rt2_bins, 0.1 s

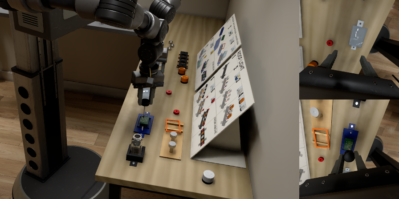R 469 -66 100, 0 0 -100, -73 -68 0, 32. L 389 159 92, 1 0 -100, -93 -37 -1, 70. Base. Camera 886 -1008 773, -33 77 -54, 89 44 9

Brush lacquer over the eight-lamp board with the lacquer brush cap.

0 129 125 128 128 128 128 200 128 128 128 128 128 128 92 128 128 128
